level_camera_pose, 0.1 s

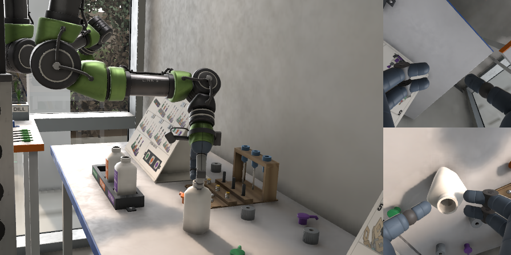R 33 349 1013, 0 100 4, -4 -4 100, 42, tips 0 -30 130, 12 29 131, -12 29 131. L -387 222 1630, 0 100 0, -87 0 50, 45, tips 0 32 130, 12 -31 131, -12 -31 131. Base. Camera 464, 1 20 98, 100 -5 0
R508587503500600504496496600042t500500500i500500500m500500500 L403555658500600500413500550045t500500500i500500500m500500500 B500500500

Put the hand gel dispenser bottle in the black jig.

R508588503500600505496495600031t500505500i500495500m500495500 Li500500499m500500499
